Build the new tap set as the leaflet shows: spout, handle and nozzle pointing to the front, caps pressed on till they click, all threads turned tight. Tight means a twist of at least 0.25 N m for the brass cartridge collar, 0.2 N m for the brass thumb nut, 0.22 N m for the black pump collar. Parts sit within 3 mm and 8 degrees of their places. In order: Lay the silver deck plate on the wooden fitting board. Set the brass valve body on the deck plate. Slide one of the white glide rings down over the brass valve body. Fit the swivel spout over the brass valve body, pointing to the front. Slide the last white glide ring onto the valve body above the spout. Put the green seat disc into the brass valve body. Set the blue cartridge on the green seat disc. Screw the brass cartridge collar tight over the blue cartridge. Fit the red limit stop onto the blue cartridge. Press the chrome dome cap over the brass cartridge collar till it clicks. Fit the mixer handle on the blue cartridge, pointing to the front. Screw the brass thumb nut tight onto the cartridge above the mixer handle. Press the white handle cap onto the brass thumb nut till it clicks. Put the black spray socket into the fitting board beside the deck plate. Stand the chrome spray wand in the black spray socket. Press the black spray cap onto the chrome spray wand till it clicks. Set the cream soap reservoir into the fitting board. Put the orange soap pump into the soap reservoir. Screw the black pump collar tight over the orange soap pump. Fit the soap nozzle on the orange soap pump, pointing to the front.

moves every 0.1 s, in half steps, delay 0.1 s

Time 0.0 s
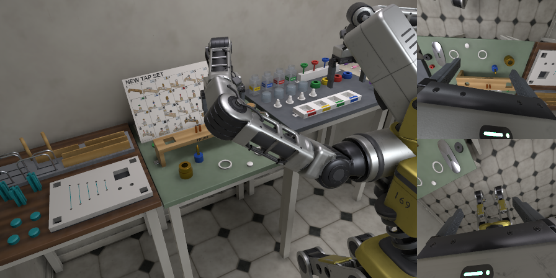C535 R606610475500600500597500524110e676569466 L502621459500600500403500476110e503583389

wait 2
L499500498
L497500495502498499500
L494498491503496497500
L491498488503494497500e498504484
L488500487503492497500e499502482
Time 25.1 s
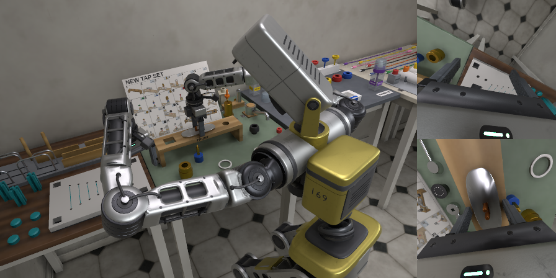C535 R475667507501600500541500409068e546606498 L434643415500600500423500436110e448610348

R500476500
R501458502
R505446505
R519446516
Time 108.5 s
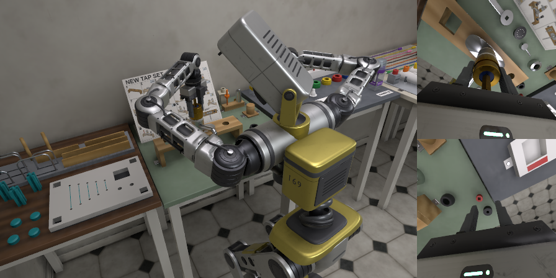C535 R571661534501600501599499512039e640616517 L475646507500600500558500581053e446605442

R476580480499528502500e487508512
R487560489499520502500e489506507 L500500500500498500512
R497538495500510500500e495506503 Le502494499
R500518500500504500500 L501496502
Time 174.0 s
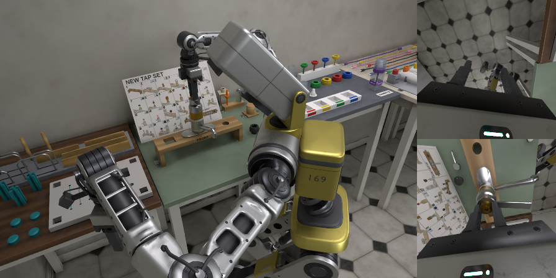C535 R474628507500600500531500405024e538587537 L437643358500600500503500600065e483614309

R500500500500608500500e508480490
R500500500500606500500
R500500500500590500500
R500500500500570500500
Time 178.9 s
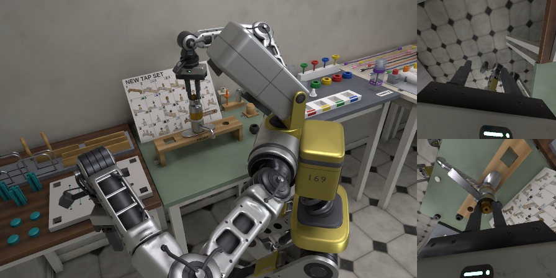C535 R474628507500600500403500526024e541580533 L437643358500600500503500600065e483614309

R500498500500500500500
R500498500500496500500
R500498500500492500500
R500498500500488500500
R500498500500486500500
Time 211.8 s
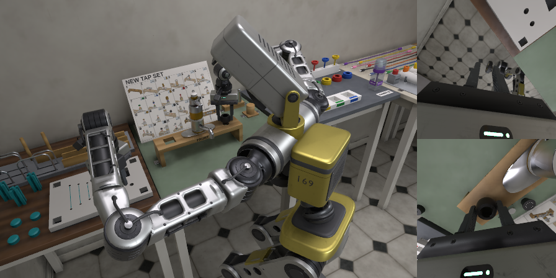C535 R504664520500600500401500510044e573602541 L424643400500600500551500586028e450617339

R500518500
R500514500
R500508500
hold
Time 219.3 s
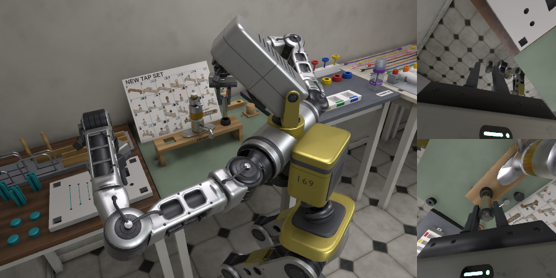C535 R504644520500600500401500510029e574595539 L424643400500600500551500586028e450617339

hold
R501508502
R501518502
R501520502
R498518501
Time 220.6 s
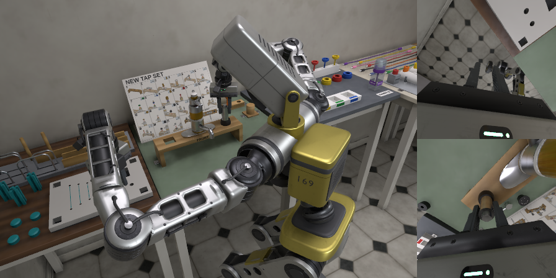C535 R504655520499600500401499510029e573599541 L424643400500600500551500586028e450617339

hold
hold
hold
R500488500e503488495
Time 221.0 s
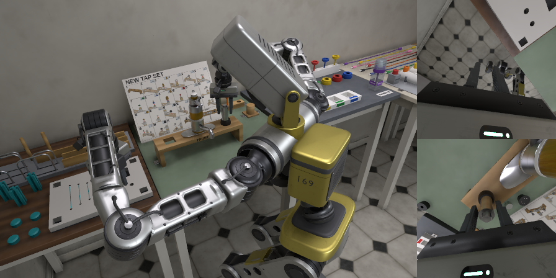C535 R504655520500600501401500510040e573599541 L424643400500600500551500586028e450617339

R500466500
R498446501500496500500
R493436504500492500500
R473444516500476500505
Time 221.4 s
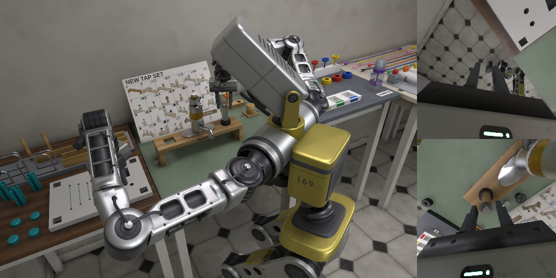C535 R504647521500600501400500508040e574596539 L424643400500600500551500586028e450617339

R441466535500452500500
R422504548500434500505
R422546548500428500500
R431578543500426500504
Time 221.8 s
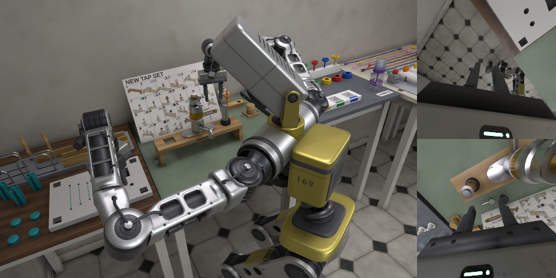C535 R491643528499600500404500471050e564595538 L424643400500600500551500586028e450617339

R440594539500424500500
R448600537502424499500e454546500
R451604534502426501500
R456596530501432502500
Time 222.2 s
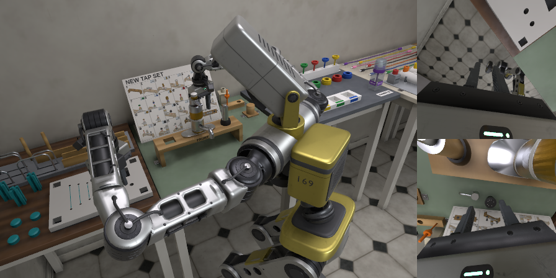C535 R479662536500600500433500425054e552605538 L424643400500600500551500586028e450617339

R465580524501444502500
R478554516501462502500
R489530507500482500500
R497514503500494500500
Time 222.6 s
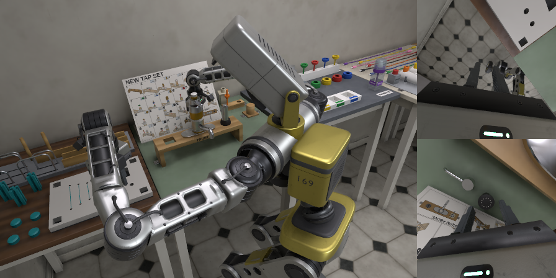C535 R472677541500600500464500407054e544614537 L424643400500600500551500586028e450617339

R500506500
hold
hold
hold
R502516499
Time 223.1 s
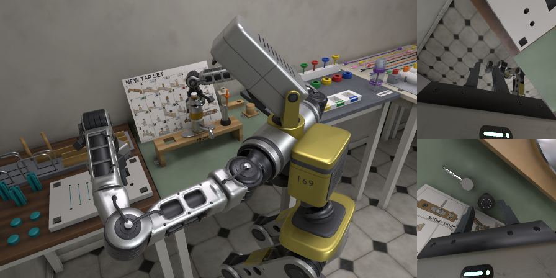C535 R472678541500600500465500406054e544615537 L424643400500600500551500586028e450617339

R502532499
R502538499
R500534500
R500528500
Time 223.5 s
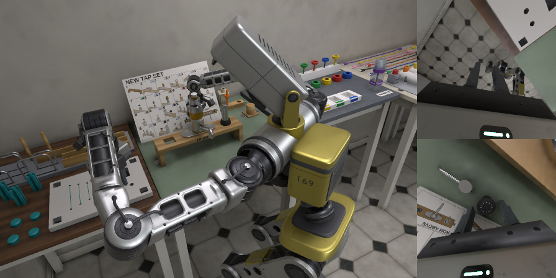C535 R472683541500600500465500406054e544618537 L424643400500600500551500586028e450617339

R500520500
R500510500
hold
hold
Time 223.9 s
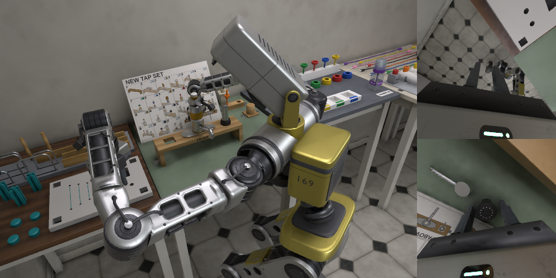C535 R472688541500600500465500406054e543620537 L424643400500600500551500586028e450617339

R500500500502500499476
hold
hold
hold
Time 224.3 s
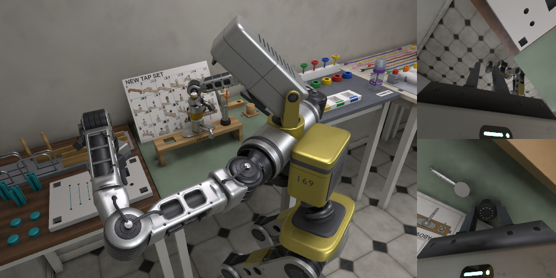C535 R472688541500600500465500406040e543620537 L424643400500600500551500586028e450617339

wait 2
R507476496
R516450491
R531422483
R546406477
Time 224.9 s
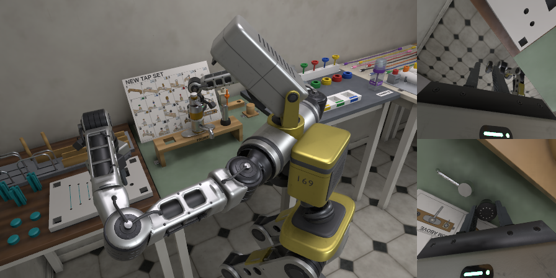C535 R474683540500600501465501406039e545617538 L424643400500600500551500586028e450617339

R551392476e554442508
R551388476
R551388476
R553392473
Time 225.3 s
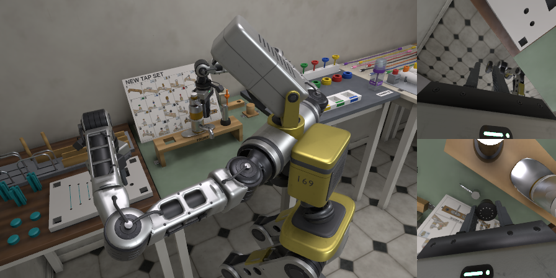C535 R484661535499600501465501406039e556606540 L424643400500600500551500586028e450617339

R560404461
R567422449
R563452448
R552482453
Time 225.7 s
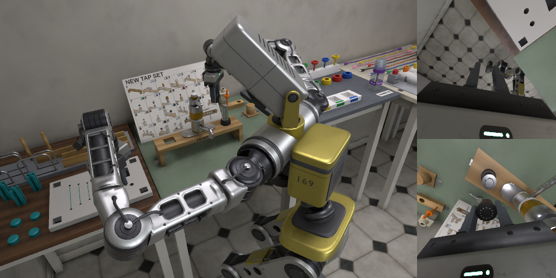C535 R497640527500600501465501406039e567598539 L424643400500600500551500586028e450617339

R530502471 L500500500
R511508489498500501500
R501508498
hold
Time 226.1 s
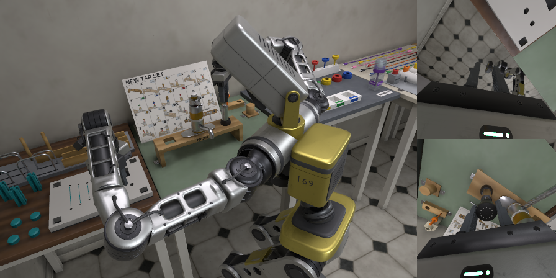C535 R504639520500600501465500406039e572598540 L424643400500600500551500586028e450617339

hold
hold
R501508502e499496498
R501518502499500498500
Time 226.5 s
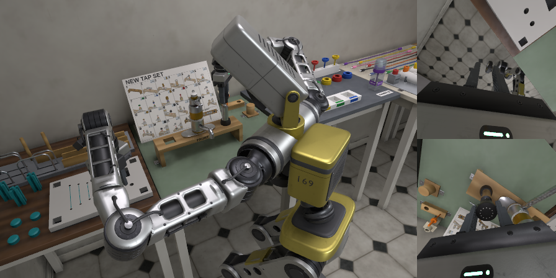C535 R504640520499600500465500406039e572598540 L424643400500600500551500586028e450617339

R500518500
R500516500
R500514500
R500512500
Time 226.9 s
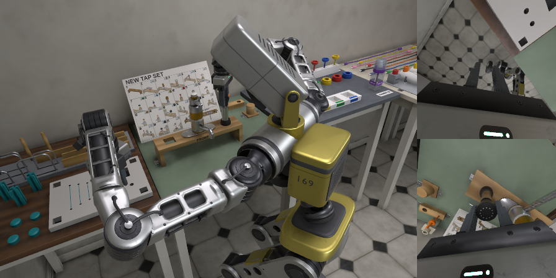C535 R504643520500600500465500406039e572599540 L424643400500600500551500586028e450617339

R500512500
R500510500
R500510500
R500514500
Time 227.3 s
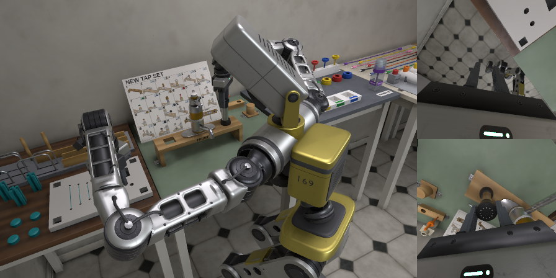C535 R504645520500600500465500406039e573599541 L424643399500600500551500586028e450617339

R500518500
R500522500
R500524500
R500528500
hold
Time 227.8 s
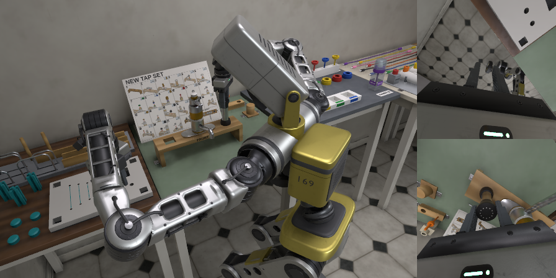C535 R504645520500600501465500406039e573600541 L424643399500600500551500586028e450617339

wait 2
R500514500499500498500
R498504501500500500500
R498500501
R500500500500500500513
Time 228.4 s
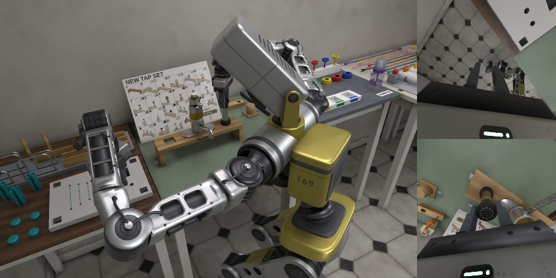C535 R504645520499600501465500406039e573600541 L424643399500600500551500586028e450617339

R500500500
hold
hold
R500496500
R500478500
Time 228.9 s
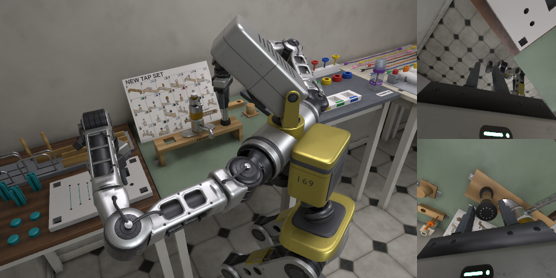C535 R504645521499600501465500406052e573600541 L424643400500600500551500586028e450617339

R501458504501504502500
R504458522501522504500
R507468542502542508497
R512480559503556512500e539496500
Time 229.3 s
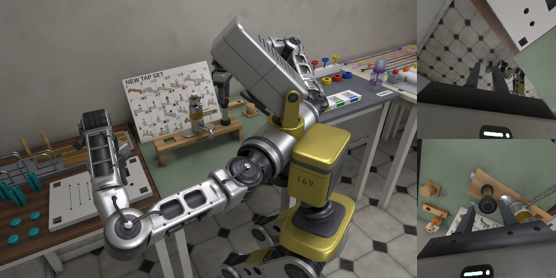C535 R504639522498600501459500409052e574598540 L424643399500600500551500586028e450617339

R515486571502566514500
R514490575500570515500
R514494575498570517497
R512496574496568518500
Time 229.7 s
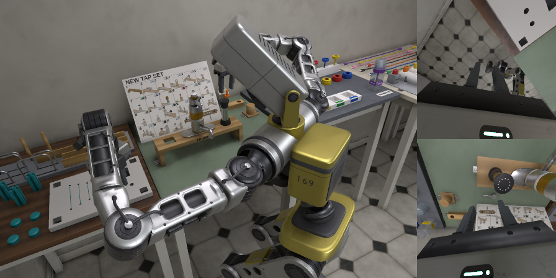C535 R507635536490599505422495437049e582599540 L424643400500600500551500586028e450617339

R512498575495568518500
R512500575495568518500
R512502575493568519497
R512504575491568519500e524510498
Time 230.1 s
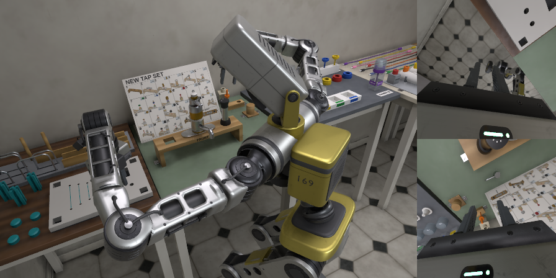C535 R510634553480598509403481483046e589602541 L424643400500600500551500586028e450617339

R512506575489566520500
R510508574487566522500
R510512574485566523497
R508516575483564523500
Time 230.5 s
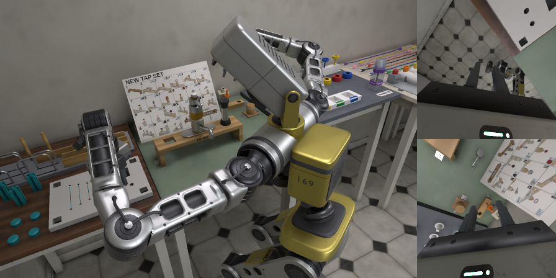C535 R512635569471595513411468533043e594605541 L424643399500600500551500586028e450617339

R507518573483564523500
R505524571482564524500
R504528567480564526500
R501534566478562527500
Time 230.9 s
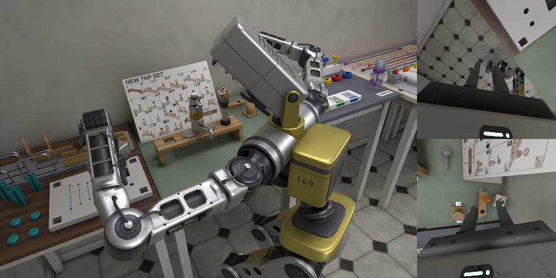C535 R514639584462591517444463574040e595609541 L424643400500600500551500586028e450617339

R501540564476562527500
R497548557474560528500e495512505
R493552552472560528500
R487554545472558528500
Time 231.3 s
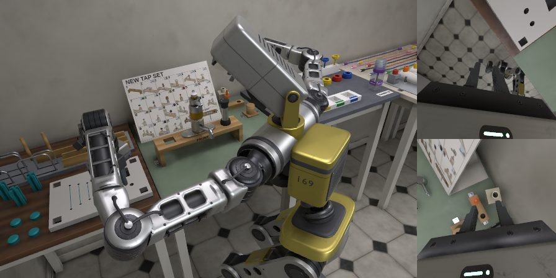C535 R514648598453586521491472595040e595613542 L424643400500600500551500586028e450617339

R483556536474552526500
R489536522484534517500
hold
hold
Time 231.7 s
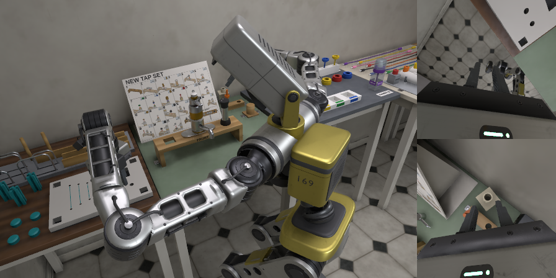C535 R511659606446581524529491595040e593616543 L424643400500600500551500586028e450617339

hold
R491514506491512506500
R485524512485524512500
R484524510488518509500
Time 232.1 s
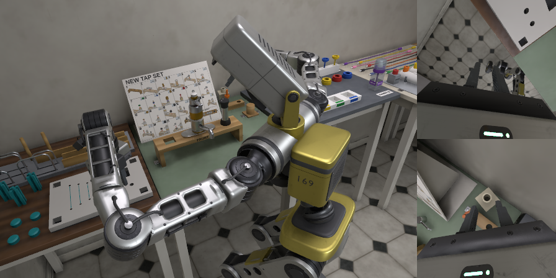C535 R510660606445580525533494594040e593617543 L424643399500600500551500586028e450617339

R491512505
R496504501501502502500
R498502501
hold
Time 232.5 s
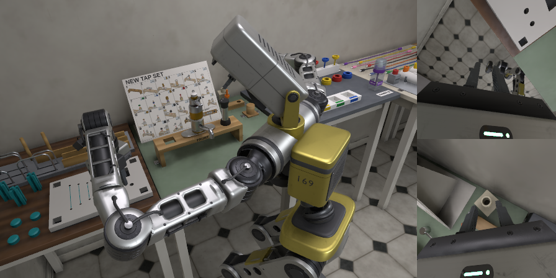C535 R508663608444579525541500591040e591618544 L424643400500600500551500586028e450617339

hold
R490510503500498500500
R483520507
R482526509
